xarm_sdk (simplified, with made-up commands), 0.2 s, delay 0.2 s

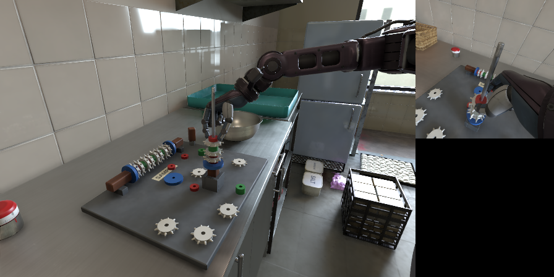R 487 -201 160, -11 44 -89, 97 26 0, 11, tips 13 23 105, 12 56 105, 6 37 54, -8 35 48, -18 34 44. Base. Camera 156 186 372, 62 -68 -40, -74 -67 -1
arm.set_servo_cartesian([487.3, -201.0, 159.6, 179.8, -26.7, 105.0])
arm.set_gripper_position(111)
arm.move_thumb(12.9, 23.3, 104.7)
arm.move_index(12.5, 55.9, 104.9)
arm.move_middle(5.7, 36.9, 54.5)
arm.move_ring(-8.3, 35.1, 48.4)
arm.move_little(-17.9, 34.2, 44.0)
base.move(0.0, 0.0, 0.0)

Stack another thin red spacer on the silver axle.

arm.set_servo_cartesian([484.8, -218.9, 170.4, 179.9, -26.8, 104.0])
arm.set_gripper_position(297)
arm.move_thumb(12.6, 10.2, 104.9)
arm.move_index(12.5, 68.0, 105.0)
arm.move_middle(5.7, 36.5, 58.0)
arm.move_ring(-8.3, 34.1, 50.9)
arm.move_little(-17.9, 33.2, 45.5)
base.move(0.0, -0.2, 0.0)
